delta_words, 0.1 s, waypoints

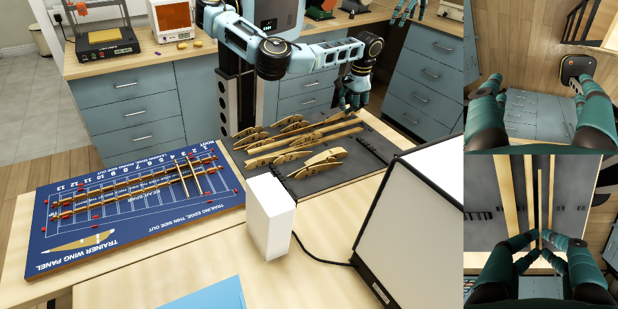R 396 561 870, 0 100 -1, -38 0 92, 0, tips 19 -8 130, 19 7 130, -19 7 131, -19 -8 130. L 670 372 1198, 0 100 0, -83 0 -55, 112, tips 19 66 131, 19 -66 131, -19 -66 131, -19 66 131. Base. Camera 1482, -2 66 75, 100 3 0

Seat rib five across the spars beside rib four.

R left 21 up 31 near 10 tipaway 0t500511495i500483491m500482490r500518491 L right 0 tipaway 0 B500500500
